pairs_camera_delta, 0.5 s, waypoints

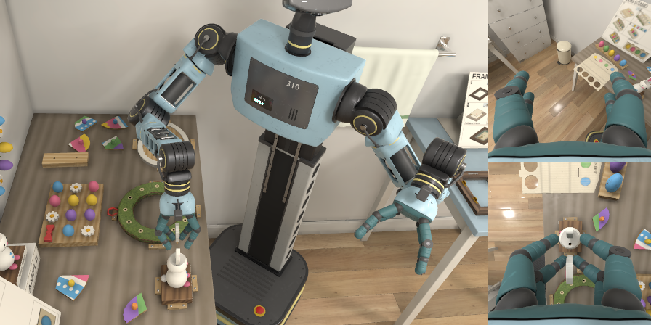R -163 191 1118, -5 93 38, -98 2 -18, 29, tips 18 -23 131, 19 22 131, -19 10 129, -19 -10 129. L 291 173 905, -54 83 -13, -81 -48 34, 112, tips 19 66 131, 19 -66 131, -19 -66 131, -19 66 131. Base. Camera 1110, 12 -72 -69

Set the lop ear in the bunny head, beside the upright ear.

R: position x=+2 y=+29 z=-7 rotation rx=+2.2 ry=+0.2 rz=+0.2 grip=-1 thumb thumb_x=+0 thumb_y=+1 thumb_z=+0 index index_x=+0 index_y=-1 index_z=+0 middle middle_x=+0 middle_y=-19 middle_z=-10 ring ring_x=+0 ring_y=+19 ring_z=-10 | L: position x=+0 y=+1 z=+0 | base forward=+0 left=+0 turn_left=+0.0
